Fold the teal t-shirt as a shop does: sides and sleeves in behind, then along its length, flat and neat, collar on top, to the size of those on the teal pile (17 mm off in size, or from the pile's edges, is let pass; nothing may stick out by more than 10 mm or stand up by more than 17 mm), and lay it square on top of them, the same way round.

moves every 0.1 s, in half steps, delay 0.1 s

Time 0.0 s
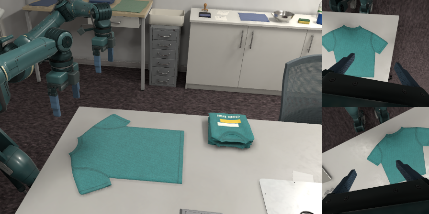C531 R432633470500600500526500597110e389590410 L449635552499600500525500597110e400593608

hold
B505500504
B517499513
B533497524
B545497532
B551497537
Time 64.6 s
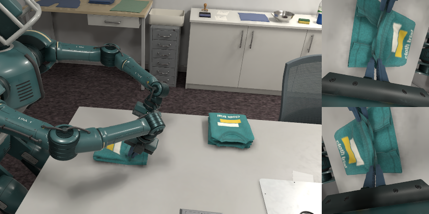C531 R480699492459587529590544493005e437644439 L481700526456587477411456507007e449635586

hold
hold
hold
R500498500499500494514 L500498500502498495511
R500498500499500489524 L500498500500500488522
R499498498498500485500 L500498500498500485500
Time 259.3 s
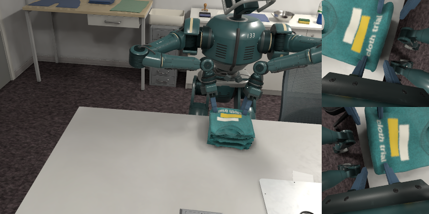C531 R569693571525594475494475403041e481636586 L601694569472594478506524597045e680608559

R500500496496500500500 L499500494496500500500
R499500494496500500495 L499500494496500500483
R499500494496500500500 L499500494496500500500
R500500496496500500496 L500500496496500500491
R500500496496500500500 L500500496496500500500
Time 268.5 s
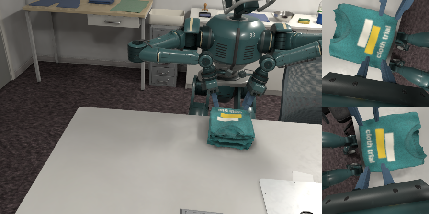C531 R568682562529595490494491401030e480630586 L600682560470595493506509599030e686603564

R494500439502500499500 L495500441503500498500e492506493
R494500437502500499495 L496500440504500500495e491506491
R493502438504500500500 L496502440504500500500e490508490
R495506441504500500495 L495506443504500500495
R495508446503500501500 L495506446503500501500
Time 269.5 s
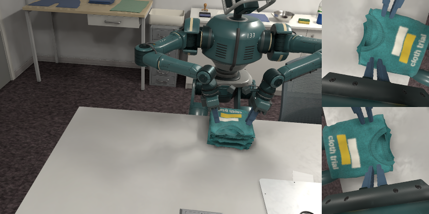C531 R565685534529596497495498400010e488631579 L597686532471596500506502600010e680610558

R498510485503500501500 L498512485503500501500
R499510489 L499510489502500499500
R500510496 L499508494
R502510499 L499510498
R500512500 L500512500
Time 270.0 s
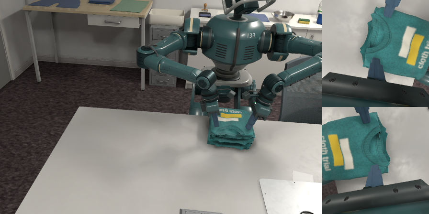C531 R565688531529596498494500400000e490633578 L597688529471596502506500600000e679613557

R500514500 L500514500
R500514500 L500514500
R500514500 L500514500
R500514500 L500512500
R500510500 L500510500
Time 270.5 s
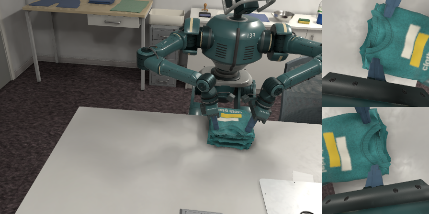C531 R565691531529596498494500400000e490634578 L597692529471596502506500600000e678614557

R500506500 L500506500
R500502500
hold
hold
R501500497 L501502497
hold
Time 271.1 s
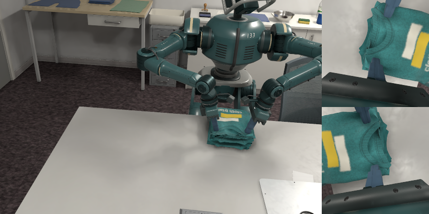C531 R565692531529596498494500400000e490635578 L597693529471596502506500600000e678615557

R500500496 L500500496
R499500494 L499500494
R499500494
R500500496 L500500496
hold
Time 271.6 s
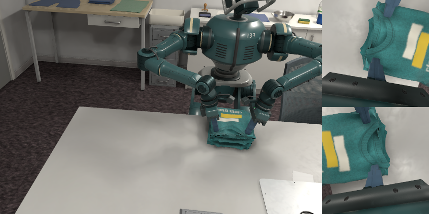C531 R565692530529596498494500400000e490635577 L597693528471596502506500600000e678615556

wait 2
R499502498 L500502500
R499504498 L500504500
R500504500
R500504500 L499504498
L501504497
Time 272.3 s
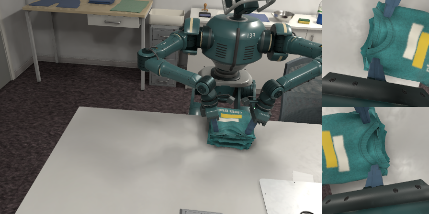C531 R565693530529596498494500400000e490635577 L597694528471596502506500600000e678616556

R500502496 L500504496
R501502493 L500502496
R501502493 L499502494
R500502496 L499502494
R500502496 L500502496
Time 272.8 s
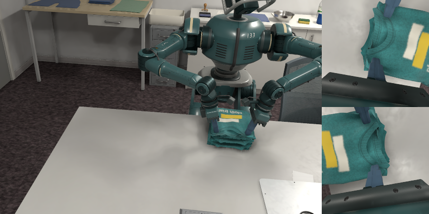C531 R565693529529596498494500400000e491635577 L597694527471596502506500600000e677616556

hold
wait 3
R500502500
R501502502 L501502502
R501502502 L502502503
R500502504 L500502504
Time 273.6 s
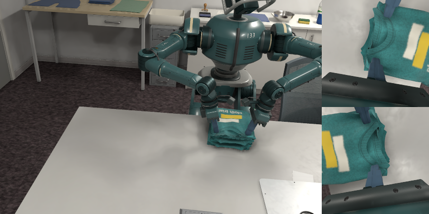C531 R565693529529596498494500400000e491635577 L597694527471596501506500600000e677616556

R501502506 L499502507
R501502506 L499502507
R501502506 L499502507
R501502506 L499502507
R501502506 L501502506
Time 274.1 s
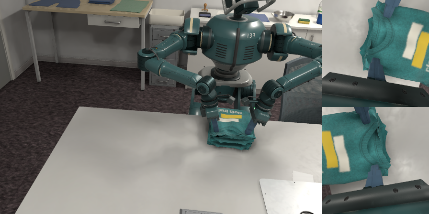C531 R565693530529596498494500400000e490635577 L597694528471596501506500600000e678616556

L500502504
R501502502 L499502503
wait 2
R501494502503500501510 L502496503500500500510
R501486502504500503508 L505488504502500499512
R502482499502500503500 L509480504
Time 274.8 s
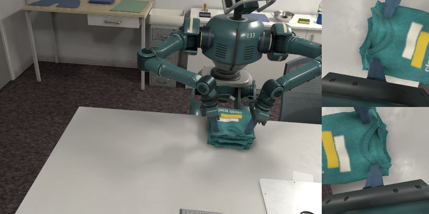C531 R565692531528596499494501400007e491634577 L597693529471596502506500600007e679615557

R503480496503500505504 L511476503499500498506
R505478497504500507500 L516474505e512478509
R508478498503498505507 L520472507501500497506
R509480495503500505500 L524470510501500497500
R512484493504500507503 L526468510501500497506
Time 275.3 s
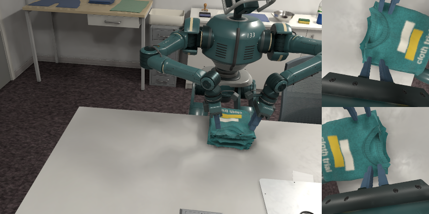C531 R566686530524597502495503400014e494631574 L602686531473596502506500600024e683610560

R516486491505500509500 L529466511501500497500
R517490490507500508504 L532466512500500496506
R520492491506498506500 L535466513
R522496490504498507503 L535464513501500497506
R521500488504500507500 L532466512501500497500
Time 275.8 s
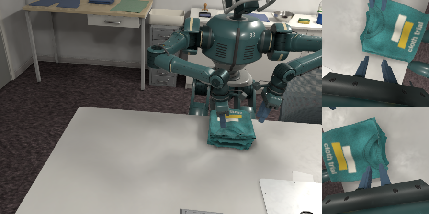C531 R571683528517598507495508400024e503628569 L610677534475597501506500600040e691606565

R521502488504500507504 L530468513500500496506
R520504491504500507500 L528468509
R518506492504500507503 L524470510501500497506
R516508491503500505500 L520472507
R516508491503500505503 L517474506499500498506
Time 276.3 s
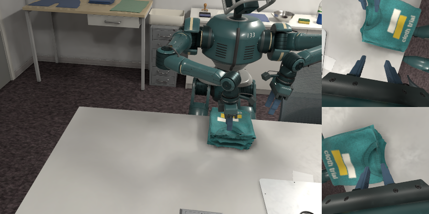C531 R576684525511599511494512401031e513628565 L618668537478598501505500600054e697603571

R513508495 L514478504499500498500e507486512
R511508496502500503500 L509484504
L504490503
R502502499
hold
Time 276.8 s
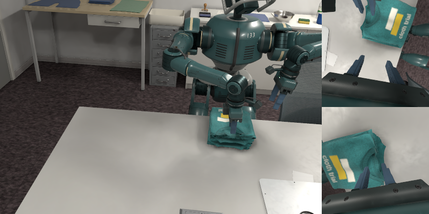C531 R579686524508599513494514401034e517628564 L621663537479598501506500600060e698601573

hold
R500504500
R499510498
R501512497
R502514499
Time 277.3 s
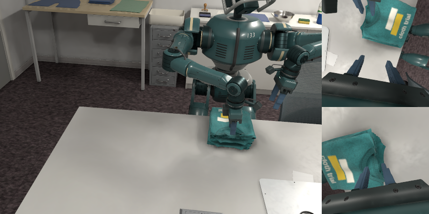C531 R579688523508599513494514401034e517629564 L621663537479598501505500600060e698601573

R502516499501498502500
R502518499
R502518499
R499518498
R501516497498500501500
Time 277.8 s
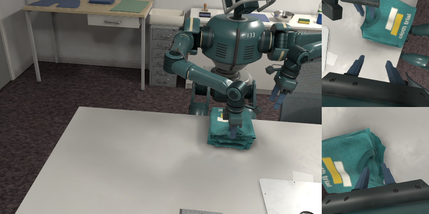C531 R579692523507599514495514401034e519632564 L621663537479598501505500600060e698601573

R501514497
R500512500
R500510500501500502493
R501508502503500501500
R500506504504500500489
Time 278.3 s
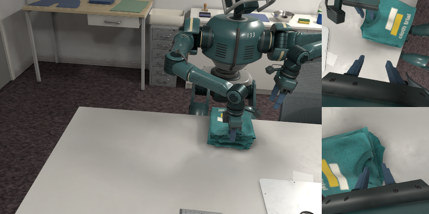C531 R580695523506599514494514401034e520633563 L621663538479598501505500600060e698601573

R501506506506500499500
R500506509509500500483
R501504511509500500500
R502504508507500501484
R501502506506500499500
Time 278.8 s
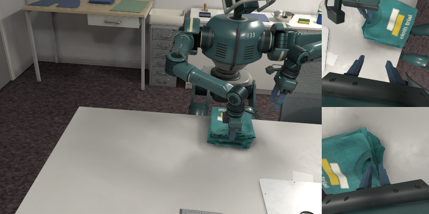C531 R580695524506598519494520402012e521633563 L621663537479598501505500600060e698601573

R500502504506500499496
R499504507
R501504506500500500495
R499502507
R499502503
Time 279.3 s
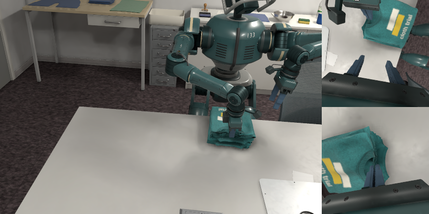C531 R580695526507597522494522403003e520634563 L621663538479598501505500600060e698601573

R499504503
R500502504
hold
hold
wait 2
R501502497503500501500
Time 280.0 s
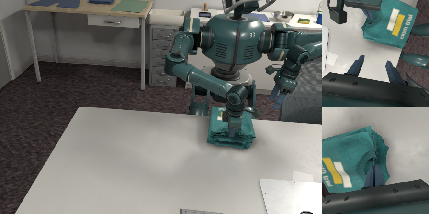C531 R580695526507597522494522403003e520634563 L621663537479598501505500600060e698601573

R500500496
R502496495503500501500
R501494493504500500500
R499494494
R500496496502500499500
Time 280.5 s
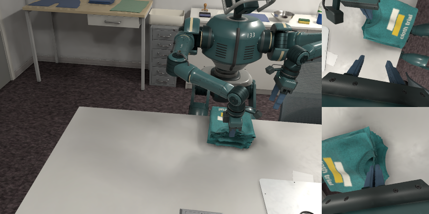C531 R580694525507597525494525403003e522633563 L621663537479598501505500600060e698601573

hold
hold
hold
R499500498
R500500496503500501500
R499498494
